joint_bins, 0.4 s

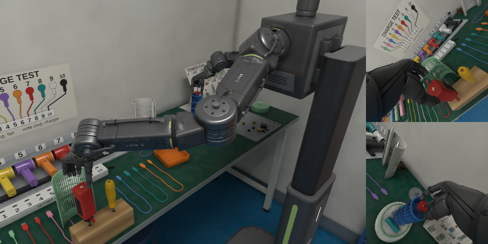R joints 54 30 -75 97 28 -67 58, 548 -53 1025, 1 1 -100, 98 22 1, 10, tips -2 24 105, 27 54 106, 5 38 58, -9 34 52, -18 33 47. L joints 134 119 -130 68 98 -56 -57, 281 707 1053, -1 9 -100, -100 4 1, 61, tips 13 -3 104, 18 -76 105, 4 -76 106, -10 -76 102, -23 -75 92. Torso joints 918. Base. Camera -360 953 1582, 62 -62 -48, -70 -72 2

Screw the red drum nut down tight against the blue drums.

128 128 128 128 128 128 128 0 137 135 127 122 120 126 128 128 128 128 128 128 128 128 128 128 128 128 128 128 128 128 192 128 128 128 128 128 128 128 128 128 128 128 128 128 128 128 128 128 128 128
